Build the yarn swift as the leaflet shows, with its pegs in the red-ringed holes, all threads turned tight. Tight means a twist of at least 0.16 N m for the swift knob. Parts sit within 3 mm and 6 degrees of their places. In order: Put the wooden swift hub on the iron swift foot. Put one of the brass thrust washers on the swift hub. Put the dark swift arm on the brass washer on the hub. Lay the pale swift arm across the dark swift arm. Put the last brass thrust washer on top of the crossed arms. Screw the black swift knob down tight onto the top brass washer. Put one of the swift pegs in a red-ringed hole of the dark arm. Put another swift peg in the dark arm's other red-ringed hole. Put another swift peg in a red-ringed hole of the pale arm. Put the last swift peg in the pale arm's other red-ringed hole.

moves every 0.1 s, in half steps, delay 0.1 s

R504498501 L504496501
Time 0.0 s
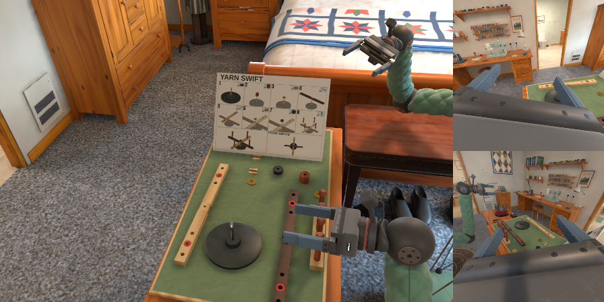C538 R594644531422507438438472574110e687738624 L521652379406507532532533589110e599767336

R504494501 L503494500
R503488500e498496496 L503488500e500492503
R502480501e500488497 L503480502e500484503
R504472501e501478498 L504470501e502476501
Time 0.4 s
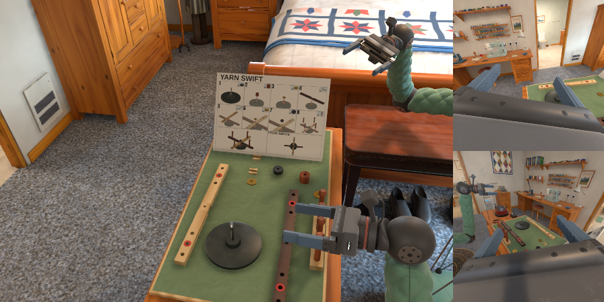C538 R593642531422507438438472574110e687737624 L521650379406507532533533589110e599766336

R504464501e500470497 L504462501e502468501
R504456501e498464496 L503454500e499460502
R504448501e494456498 L503446500e496452499
R503446500e493454500 L504444501e492450497
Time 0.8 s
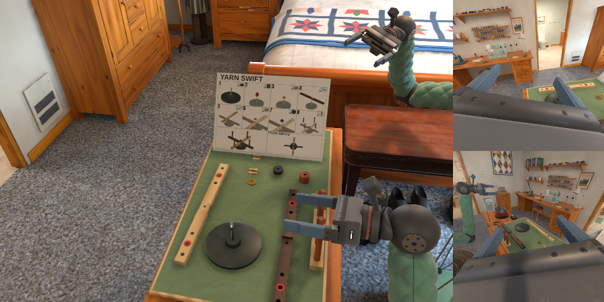C538 R594634531422507438438472574110e686730624 L521642379406507532533533589110e598759336

R502450501e496458499 L504450501e496456499
R503454502e500462497 L502454501e502460501
R504454501e500462497 L502454501e502460501
R504454501e498462496 L504452501e499458502
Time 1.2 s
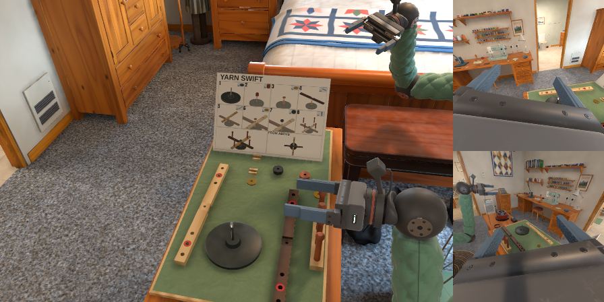C538 R593624532422507438438472574110e686720624 L521632379406507532533533589110e598749335

R504454501e497462498 L504454501e499460502
R504458501e500464497 L504458501e502462501
R503458500e500464497 L504458501e503462502
R503458500e500464497 L504454501e500460503
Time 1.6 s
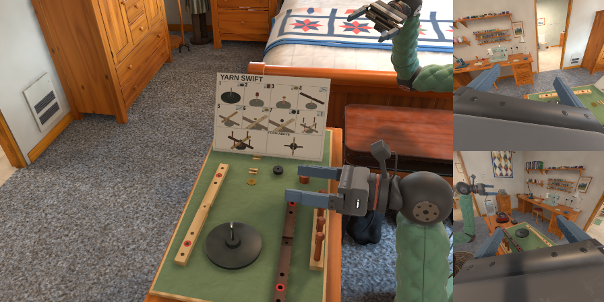C538 R594614531422507438438472574110e686710624 L521623379406507532533533589110e598739335

R504456501e500464497 L504454501e500460503
R504454501e500462497 L503454500e500458503
R504454501e498460496 L503452500e499458502
R504456501e500464497 L504454501e500460503
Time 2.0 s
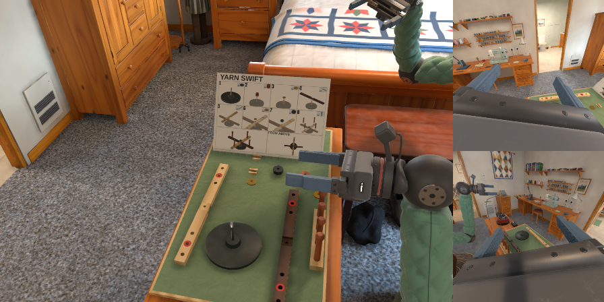C538 R594605531422507438438472574110e686701624 L521613379406507532533533589110e598730335

R503454502e497462498 L504452501e499458502
R503454502e498462496 L504454501e500460500
R504454501e500462497 L504454501e502460501
R504456501e500462497 L504454501e500460503
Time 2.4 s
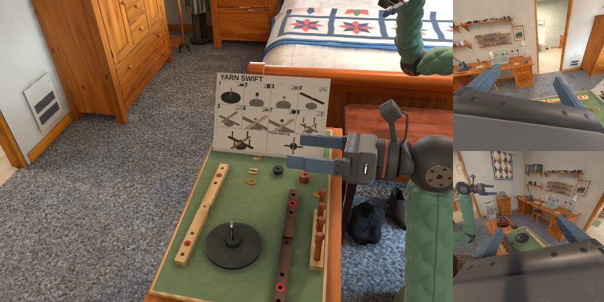C538 R593596532422507438438472574110e686692624 L521604379406507532533533589110e598720335

R504454501e500462497 L504454501e499458502
R504456501e497462498 L504454501e499460502
R504456501e497464498 L504456501e499460502
R504456501e498464496 L503456500e499460502
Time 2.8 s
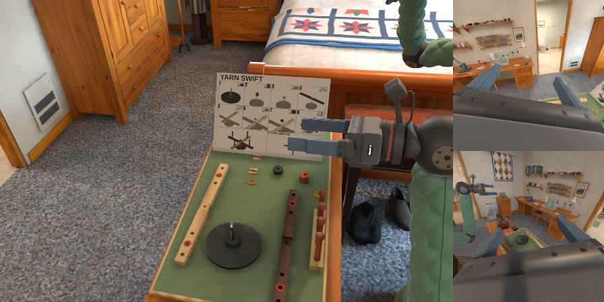C538 R594587531422507438438472574110e686683624 L521595379406507532532533589110e598712335

R504458501e500464497 L503456500e500462503
R504458501e500464497 L504456501e500462503
R504458501e500464497 L506456502e503462502
R504466501e504470495 L504464501e508468506
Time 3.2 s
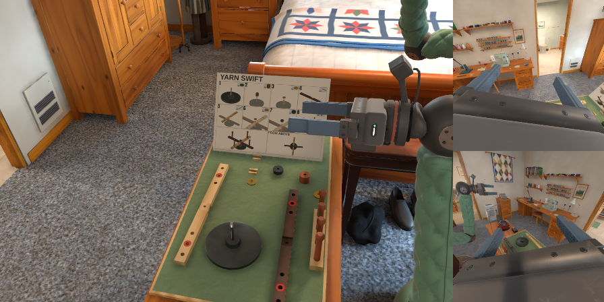C538 R593578531422507438438472574110e686674624 L521586379406507532533533589110e598703335

R504474501e504480495 L504474501e507478508
R504484501e501490496 L504482501e502488504
hold
hold
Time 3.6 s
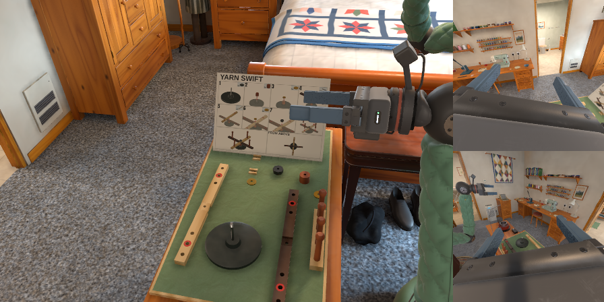C538 R594574531422507438438472574110e687668624 L521582379406507532532533589110e599698336

hold
R504494501
hold
L504496505500500500460
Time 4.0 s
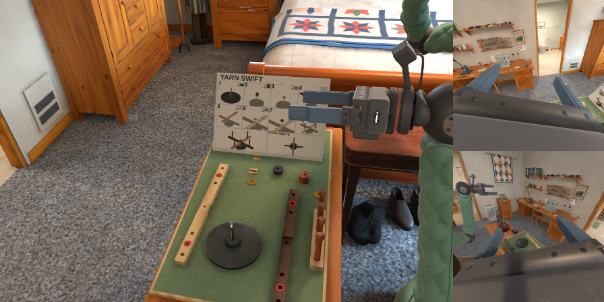C538 R593574531422507438438472574110e687668624 L521582379406507532533533589110e599697336

L498502516499500494460
L494510531498498486460
L493520555497498478460
L496526572496498469470
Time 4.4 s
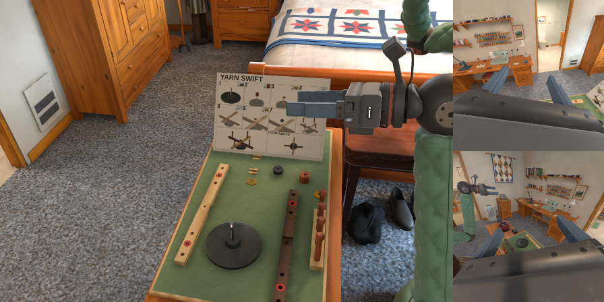C538 R594574531422507438438472574110e687668624 L519584384406514531534531589071e597695335

L501530581495496466500
L508532589494496465500
L514532594496498469500e450436497
L519528597498498473500e456422482
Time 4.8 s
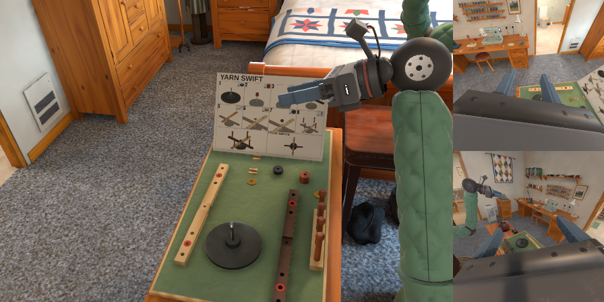C538 R593574532422507438438472574110e687668624 L519592402412538527538526589050e589681329

L523530605498498476500e464394458
L528528602497500478500e459400474
L530526593497500480500e454412498
L528524589498500483500e452426514
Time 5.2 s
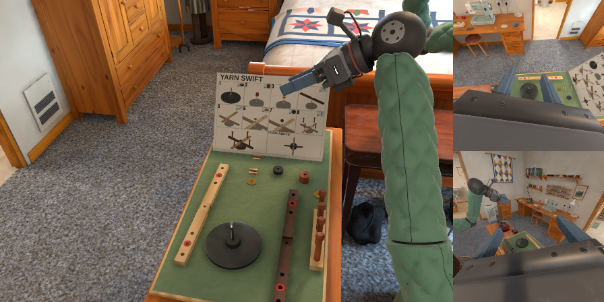C538 R594573531422507438438472574110e687668624 L523599424419554525541520589050e580662324

L526524588499500482500e441468555
L532526597500500480500e428504601
L536526605498500479500e429498607
L538530609498500479500e438468586
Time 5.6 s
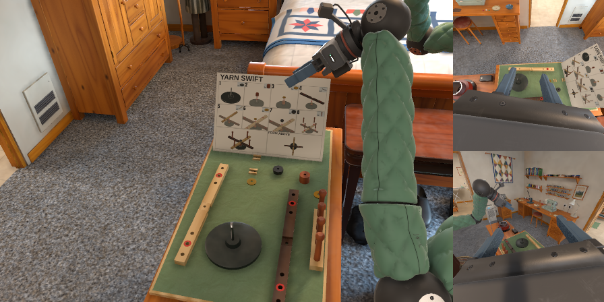C538 R593574531422507438438472574110e687668624 L528606444427565523542515589050e568653334

L538534599497500480500e450452563
L539540595497500480500e455450559
L540546593498498479500e459452557
L538554592500498477500e465454556
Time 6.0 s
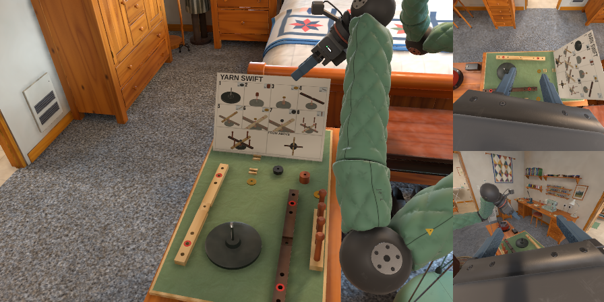C538 R594574531422507438438472574110e687668624 L535615465437575520543511590050e556643349

L535562587498500479500e471458548
L533570583499500484500e475460539
L530578573500500487500e480462533
L530586563500500490500e486488535
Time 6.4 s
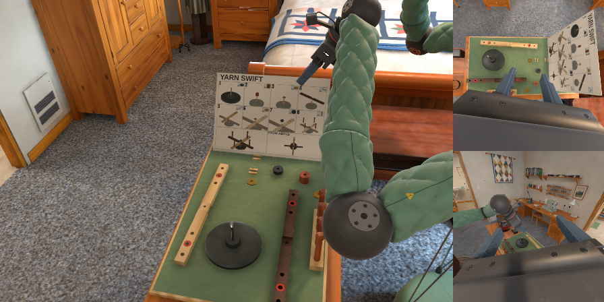C538 R593574532422507438438472574110e687668624 L542629483447583518542507590050e549633359

L527592551500500493500e492524537
L524602541502502494500
L519604527500502493500
L518606516500500493500
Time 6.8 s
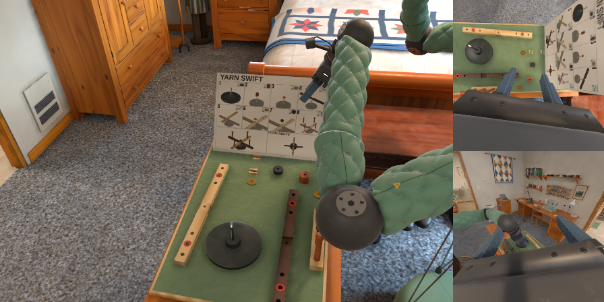C538 R594574532422507438438472574110e687668624 L546651494452586518543505590050e548635365

L514606511499498494500
L514608508499500494500
L514606508499500494500e514546501
L515608506499500494500
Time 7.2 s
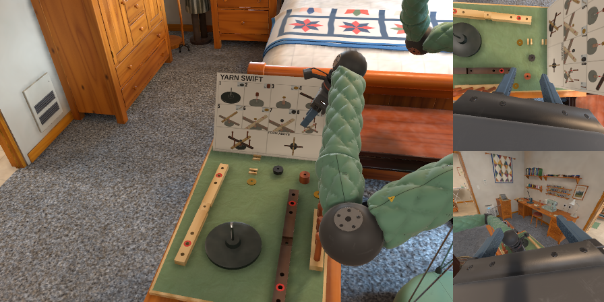C538 R594574532422507438438472574110e687668624 L549675496456588517542504590050e550647366

L512608507499500494500
L511608506500500493500
L509604504502500494500
L508610503499500494500e519546502
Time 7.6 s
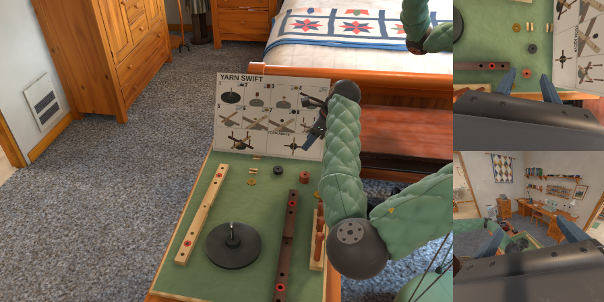C538 R594574532422507438438472574110e687668624 L551699498460590517542502591050e554657365

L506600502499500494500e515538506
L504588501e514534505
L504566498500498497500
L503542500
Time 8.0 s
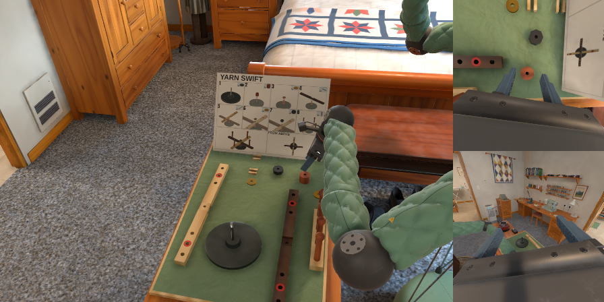C538 R594574532422507438438472574110e687668624 L552720498464592516542501591050e558666364

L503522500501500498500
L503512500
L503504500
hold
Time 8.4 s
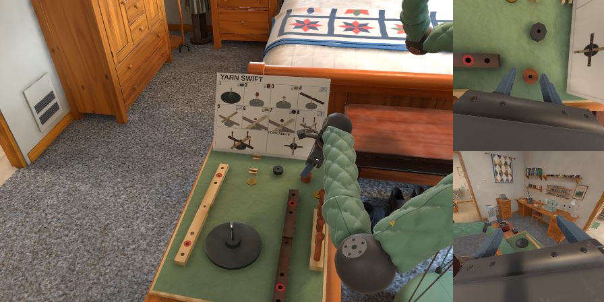C538 R594573532422507438438472574110e687668624 L552725498465592516542500591050e560668364

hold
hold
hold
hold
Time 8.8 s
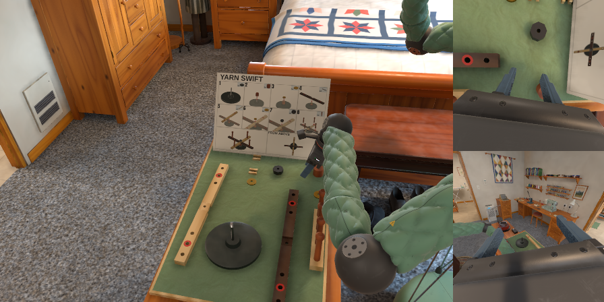C538 R594574532422507438438472574110e687668624 L552725498465592516542500591050e560669364

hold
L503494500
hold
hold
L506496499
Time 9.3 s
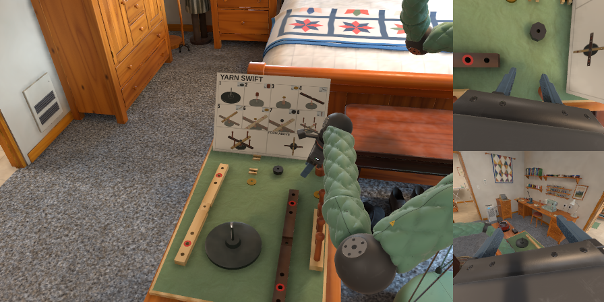C538 R594574532422507438438472574110e687668624 L552725498465592516542500591050e560668364

L514496505
L526498512
L543500523498500499500
L554498528
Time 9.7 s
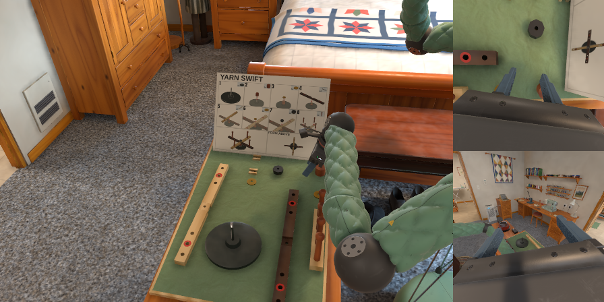C538 R594574532422507438438472574110e687668624 L555725500465592516542500591050e560670366

L552498527
L542498521
L529498515
L520498510
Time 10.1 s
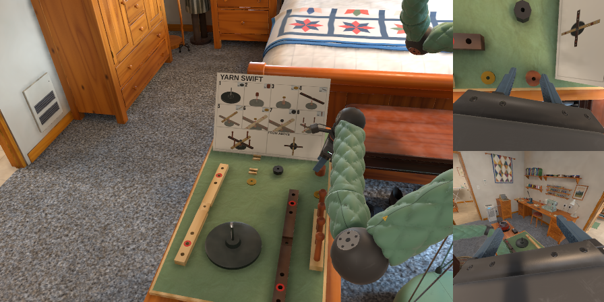C538 R594574532422507438438472574110e687668624 L565725505465592516542501591050e560674373

L512498504
L509498502e497498510
hold
hold
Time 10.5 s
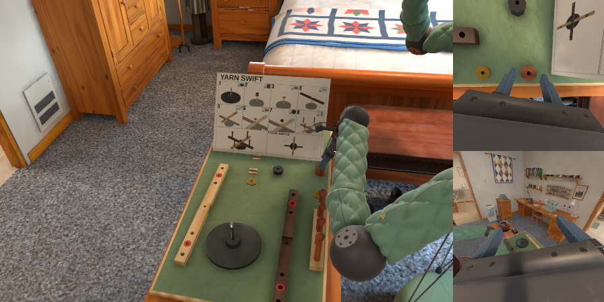C538 R594573532422507438438472574110e687668624 L568725507465592516542500591050e560675375

L503498500
hold
hold
hold
L500510500
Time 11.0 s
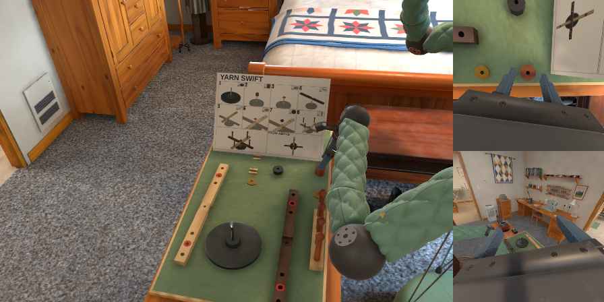C538 R594574532422507438438472574110e687668624 L568725507465592516542500591050e560675376

L497524500
L496532502
L496530502
L499520502
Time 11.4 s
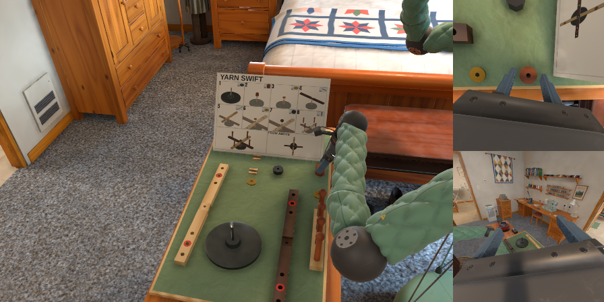C538 R594574532422507438438472574110e687668624 L567731508465592516542500591050e561677376

L500510500
hold
hold
L503496500502500501470
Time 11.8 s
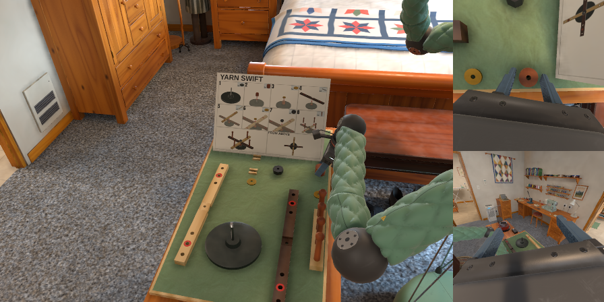C538 R594574532422507438438472574110e687668624 L567734508465592516542500591050e561678376

hold
L501498498
hold
hold
hold
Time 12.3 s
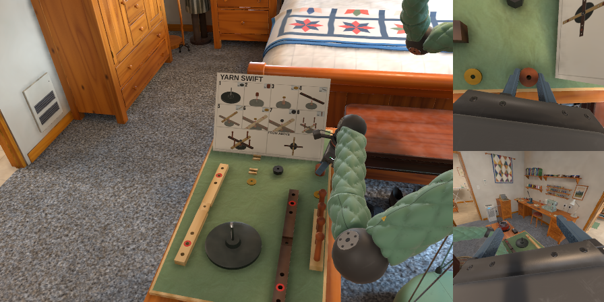C538 R594573532422507438438472574110e687668624 L567733508465592516542500591035e562678376

hold
hold
L501500498
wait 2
L493486490
L483474480500498500500
L465462461500494500500
L447458440500492500500e493458447
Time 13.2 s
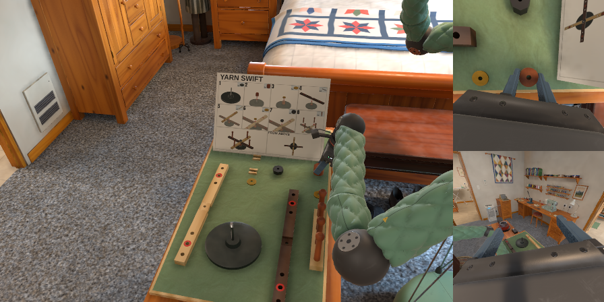C538 R594574532422507438438472574110e687668624 L564730505465592516541500591035e561676373

L437458427500492500500e493448432
L432462424500492500500
L431466423500492500500
L430468424500492500500
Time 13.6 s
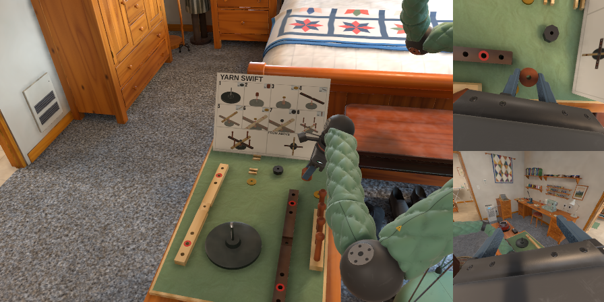C538 R594573532422507438438472574110e687668624 L550722489464592514535500594035e561666358

L430468424499490502500
L430470424499490502500e511454443
L429470421500492500500e513452442
L428470420500492500500e515454444
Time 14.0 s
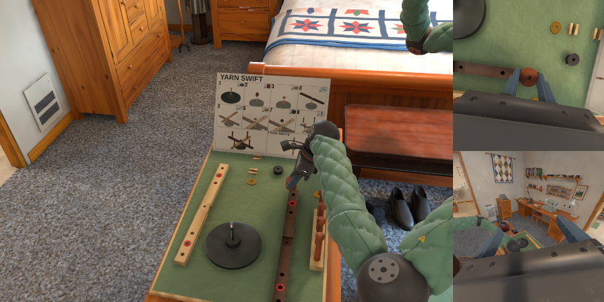C538 R593573532422507438438472574110e687668624 L534716473463592511529500596035e564656343

L429472421500490500500
L430472424499490502500
L428472423499492502500
L430472424500492500500
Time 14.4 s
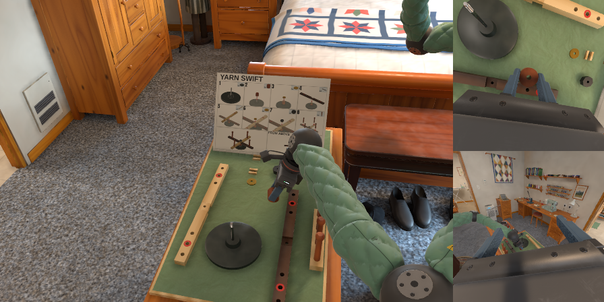C538 R593573531422507438438472574110e687668624 L518711455462592508522500597035e568646330

L429474421500492500500
L434476425499492502500e512472474
L441478433499492502500e508476483
L448482443502492501500e507484488
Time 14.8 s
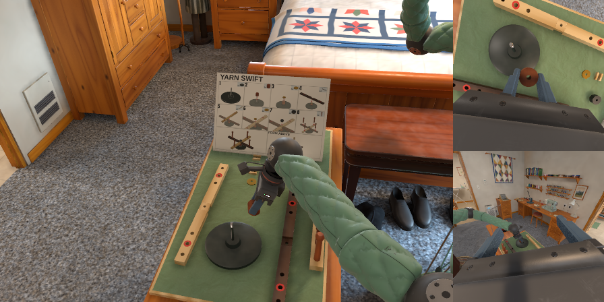C538 R593573531422507438438472574110e687668624 L503706438462592506516501599035e573638321

L465490461
L480496477499498502500
L490498487
L495498494
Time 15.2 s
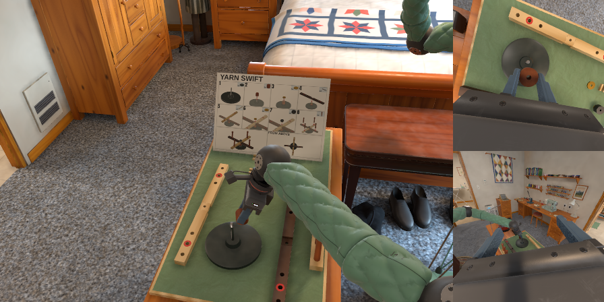C538 R594573531422507438438472574110e687668624 L495705431461592505513500599035e575635317

hold
hold
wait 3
L503496502
L505494504
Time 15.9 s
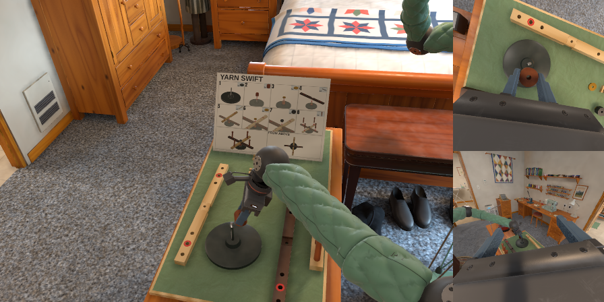C538 R593573531422507438438472574110e687668624 L495705430461592505513500599035e576635317

hold
hold
L503496500
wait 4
L492498501501500498500
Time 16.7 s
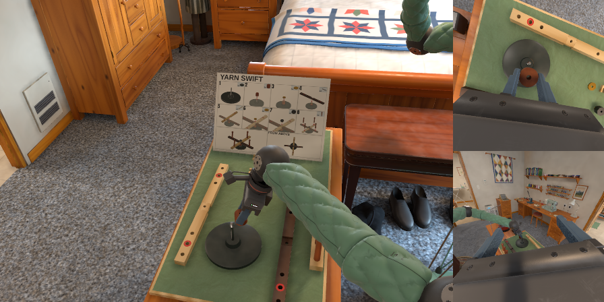C538 R593573531422507438438472574110e687668624 L495705430461592505513500599035e576635317

L478500503
L472502504
L474504505
L485506504
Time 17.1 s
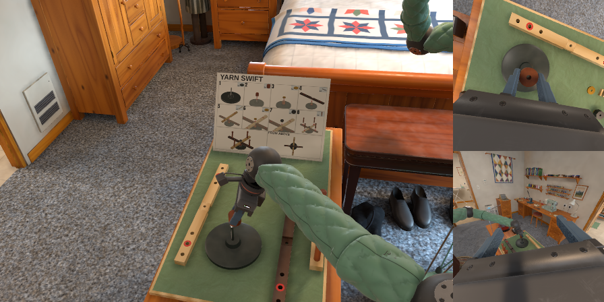C538 R593574531422507438438472574110e687668624 L490706431462592505513500599035e574636319

L494506501
L502508501
L504508501
hold
